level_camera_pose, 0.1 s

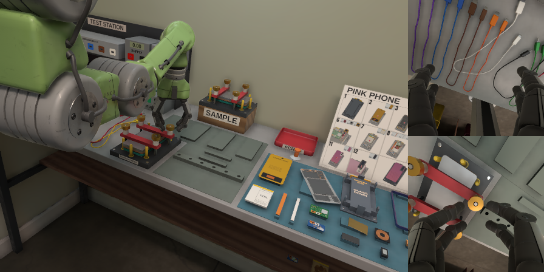R -55 403 821, 0 100 0, 99 0 13, 34, tips 18 -25 146, 18 25 147, -18 24 146, -18 -24 146. L -529 352 1074, 0 100 0, 100 0 -5, 126, tips 18 74 147, 18 -74 147, -18 -74 147, -18 74 147. Base. Camera 498, 5 46 88, 99 -11 0
R486601455500600500599500513034t500500500i500500500m500500500r500500500 L368588518500600500600500495126t500500500i500500500m500500500r500500500 B500500500

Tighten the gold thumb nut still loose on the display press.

R486604455500600500599500513034t499499500i500501500
